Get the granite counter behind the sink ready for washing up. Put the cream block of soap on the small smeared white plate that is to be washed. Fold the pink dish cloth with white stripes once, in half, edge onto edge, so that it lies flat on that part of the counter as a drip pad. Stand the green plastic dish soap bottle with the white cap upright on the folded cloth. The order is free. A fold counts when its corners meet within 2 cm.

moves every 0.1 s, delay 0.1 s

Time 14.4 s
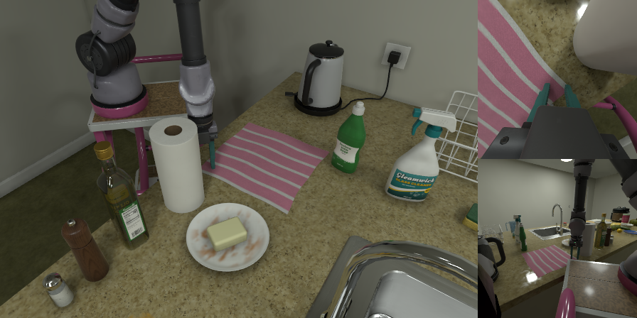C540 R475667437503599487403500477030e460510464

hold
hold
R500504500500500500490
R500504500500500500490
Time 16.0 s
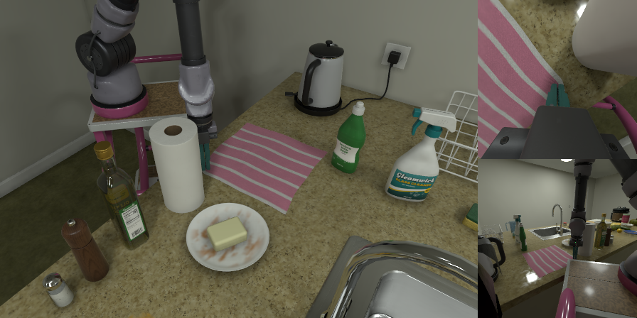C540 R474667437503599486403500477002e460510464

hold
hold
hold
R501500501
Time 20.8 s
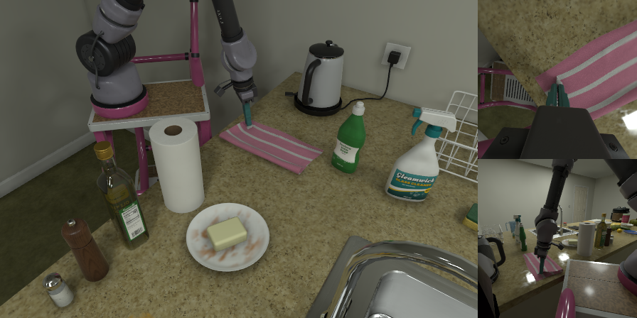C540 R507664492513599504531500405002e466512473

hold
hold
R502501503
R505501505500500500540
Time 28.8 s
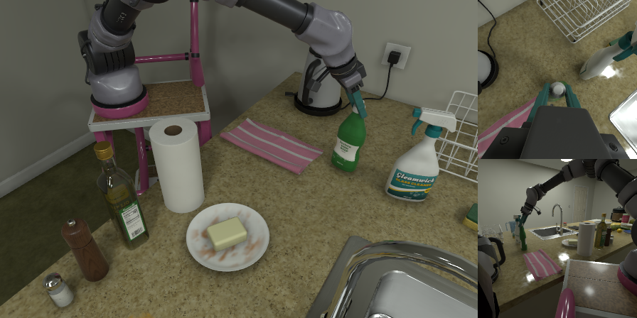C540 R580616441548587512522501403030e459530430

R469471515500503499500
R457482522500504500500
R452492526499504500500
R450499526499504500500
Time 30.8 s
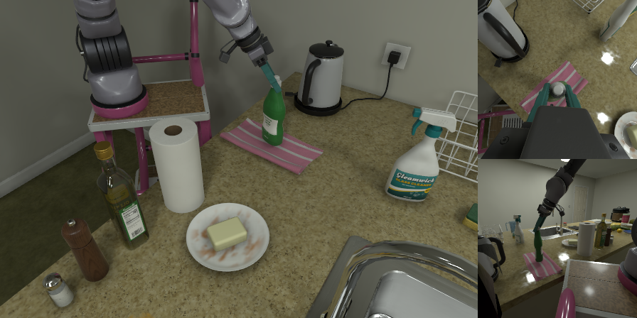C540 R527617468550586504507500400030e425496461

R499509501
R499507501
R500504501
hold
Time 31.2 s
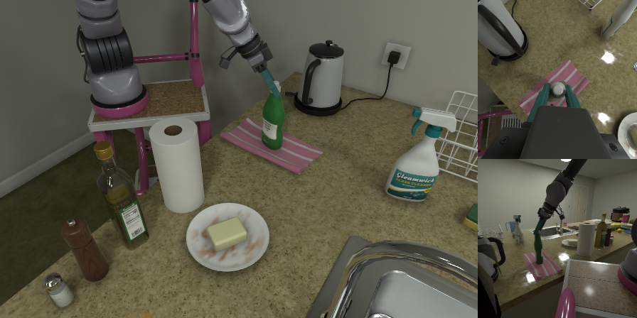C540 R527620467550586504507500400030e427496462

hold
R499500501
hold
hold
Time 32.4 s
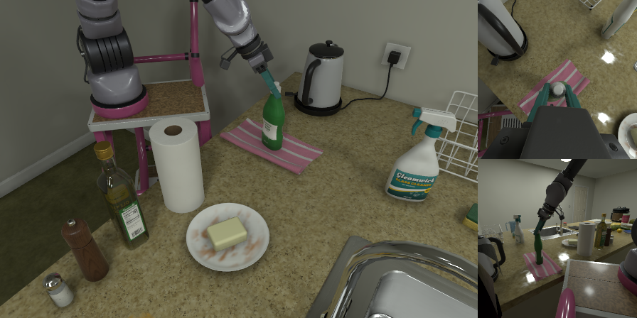C540 R527620467550587504507500400030e428496462

hold
hold
R499499501
R491487502
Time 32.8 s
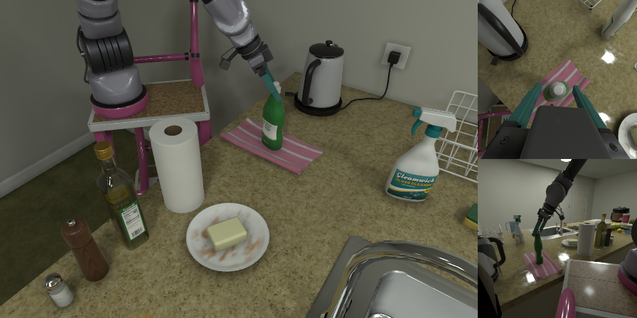C540 R527620467550587504507500400064e428496461

R482477505500500501494
R472480519499497504500
R467492534498494507488
R469509543498492510500
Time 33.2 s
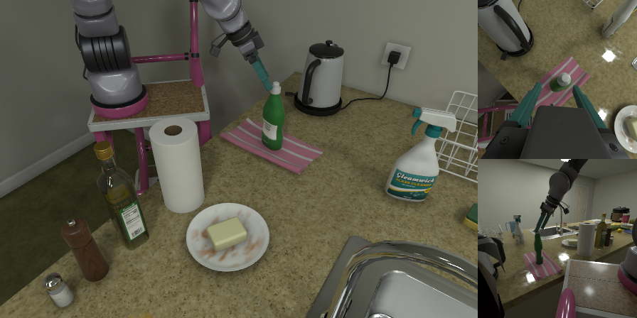C540 R518613472547588504510499401064e418494464

R474522543498491511483
R484531535498492510500
R492534525498494508500e532509488
R497537520499495507495e538514478
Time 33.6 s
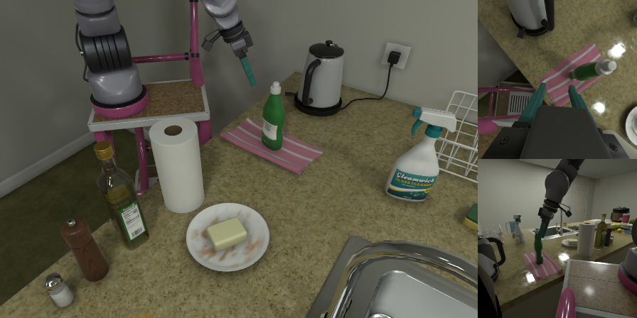C540 R509622488533594505521498402046e420492470

R498543519499494508500e547519480
R497550521498492509494e556522488
R497554516497492510500
R497553510497493510497
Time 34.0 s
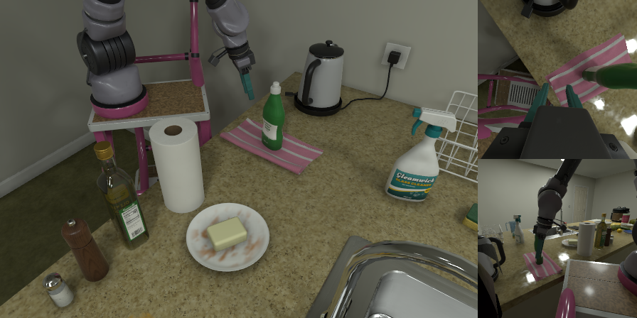C540 R507643496519598505532499405035e447503463

R498546505498494508500
R498536502499495506500
R498521500499497503500
hold
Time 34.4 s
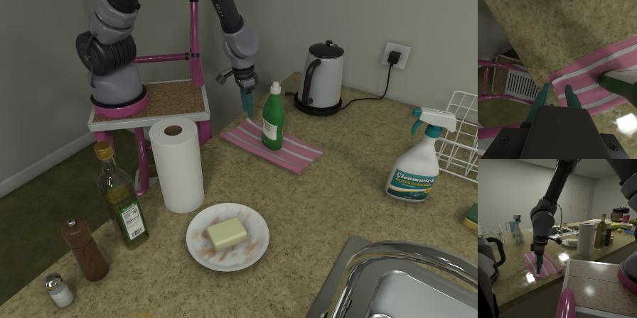C540 R507658497510599505539500408032e461512462

hold
R499500501
hold
hold
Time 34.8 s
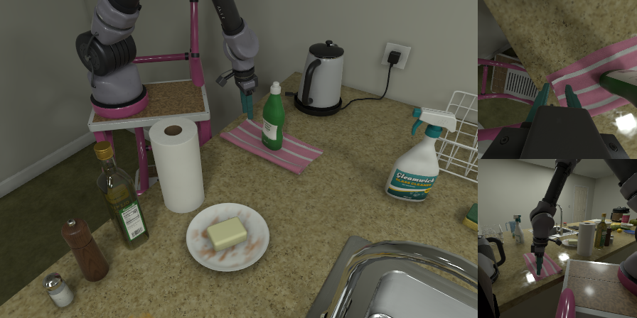C540 R507658497510599504539500408032e463513463

hold
hold
hold
R498505499500515502497
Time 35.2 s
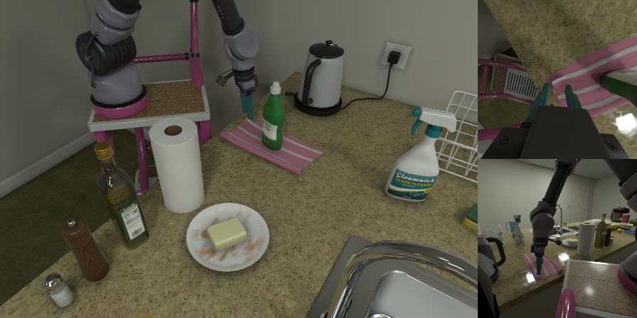C540 R507658497510599504539500408032e463513463

R496509498499529505500
R496511499499530505500
R496511500499523504500
R498511500499512502500
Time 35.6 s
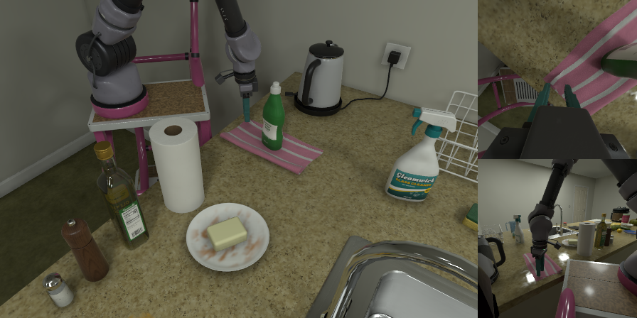C540 R505662497505600501505500400029e466514466

R499511500
R499511500500501500500
R499511501
hold
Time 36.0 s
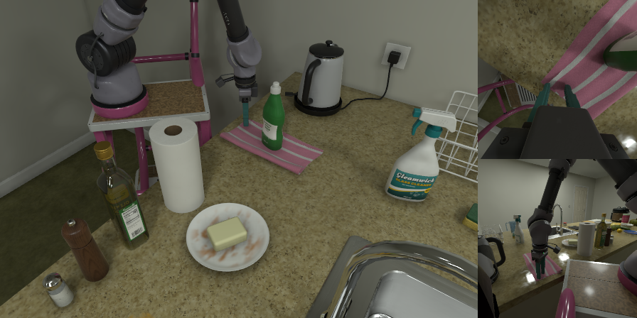C540 R505666496503600500498500400029e469516469

hold
R500502500500499500497
hold
hold
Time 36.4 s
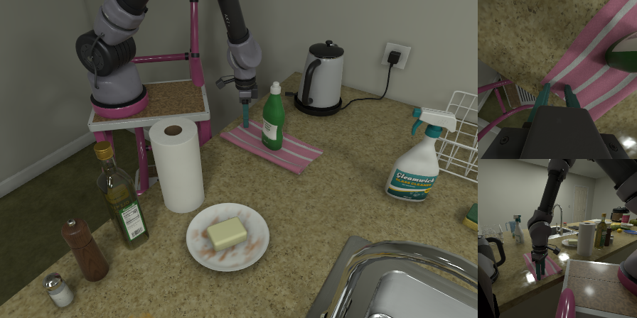C540 R505667496503600500499500400029e471517469

hold
hold
hold
R499502499
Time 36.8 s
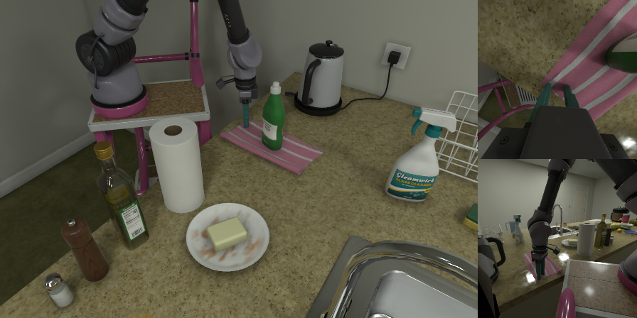C540 R505667496503600500499500400026e471517469

R499502497500500499491
hold
hold
hold
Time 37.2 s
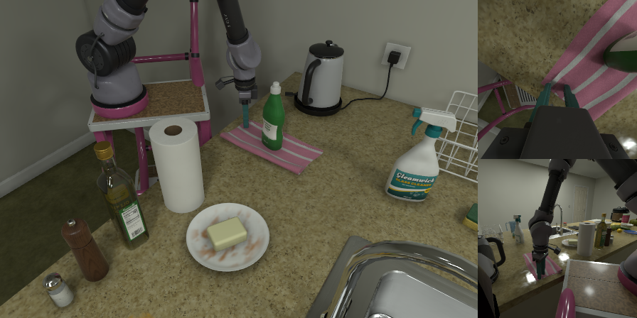C540 R505667496504600500499500400026e470517469

hold
hold
hold
hold
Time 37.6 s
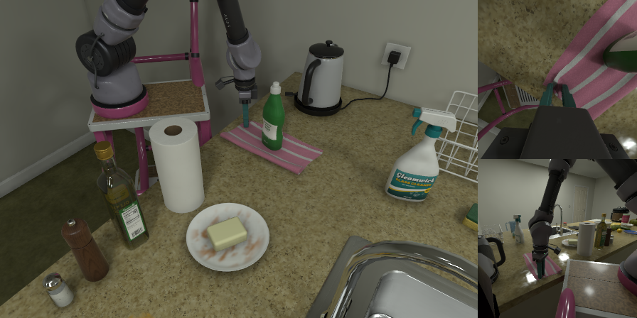C540 R505667496504600500499500400018e470517469

R499502500500500500510
hold
hold
hold
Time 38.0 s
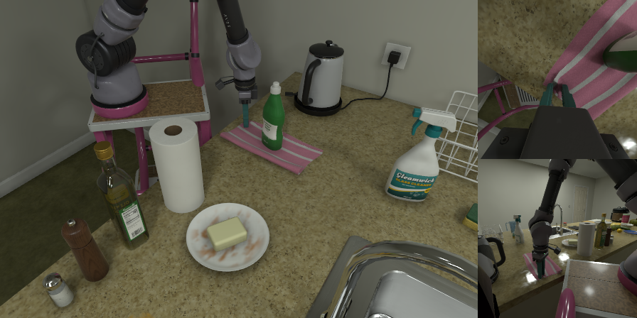C540 R505667495504600500499500400018e470517469

hold
hold
R500502502
R500502504
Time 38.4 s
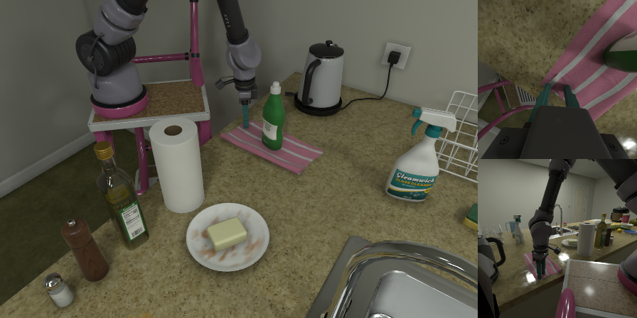C540 R505667496504600500499500400028e470517469

R499494505
R499482504
R499468505500498500514
R499458509500494500500e467479488
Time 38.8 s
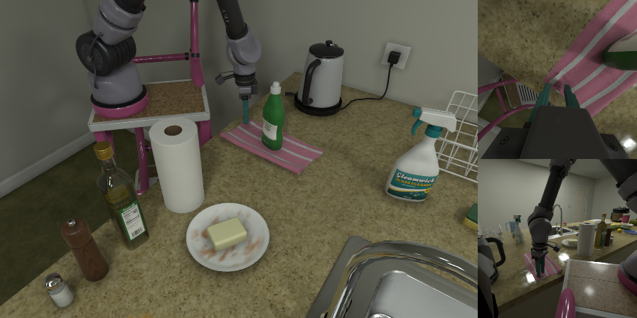C540 R505662497504600500499500400028e468515469

R499453514500491500528
R499451516500490501500
R498454516500491501536
R498462513500492500500
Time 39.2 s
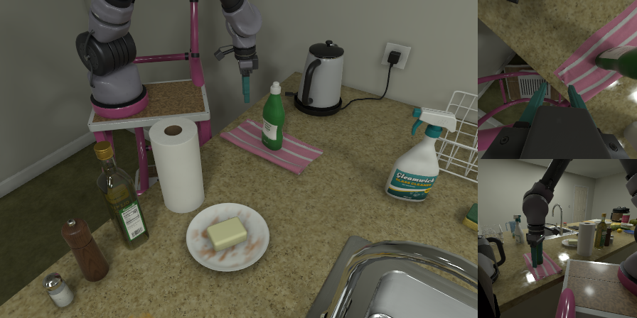C540 R505641502504600500512500401059e453506466

R499475509500495500500
R500489505
hold
hold
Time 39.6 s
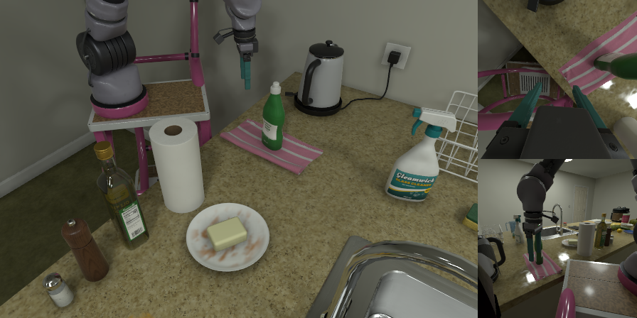C540 R505632505504600500517500402064e445501467

hold
hold
hold
hold
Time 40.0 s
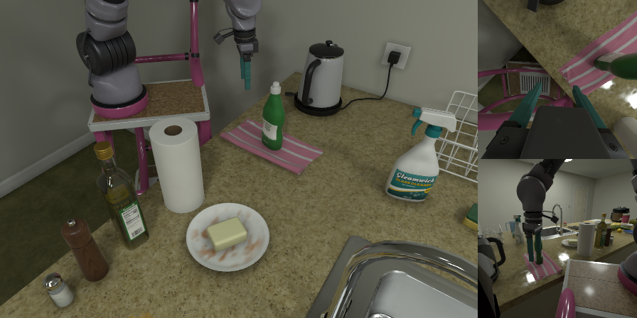C540 R505632505503600500517500402064e445501467

hold
hold
hold
hold
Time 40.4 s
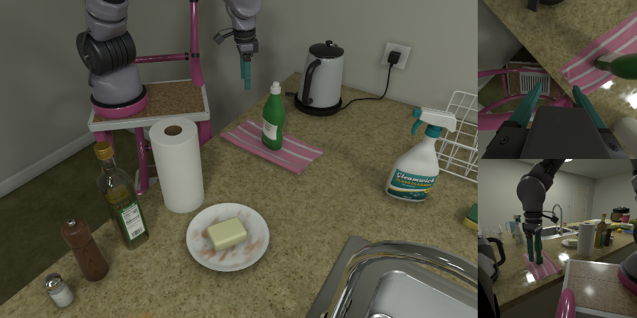C540 R505632505503600500517500402064e445501467

hold
hold
hold
hold
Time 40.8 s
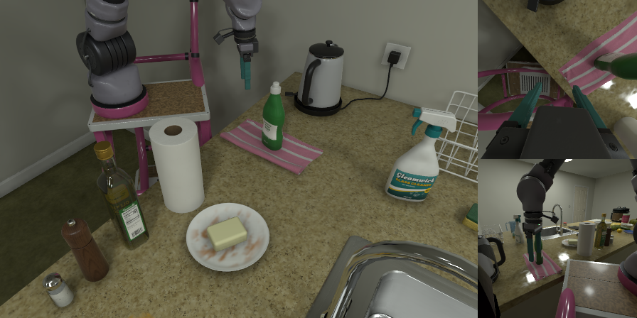C540 R505632505503600500517500402064e445501467

hold
hold
hold
hold
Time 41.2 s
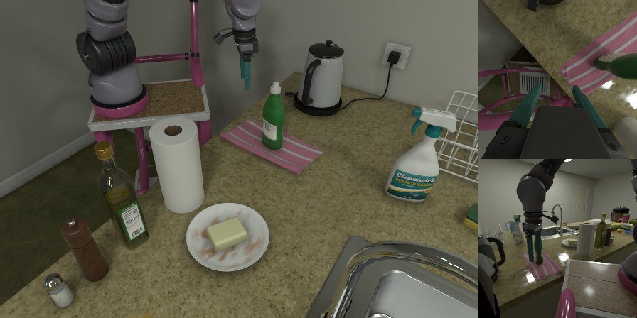C540 R505632505503600500517500402064e445501467

done
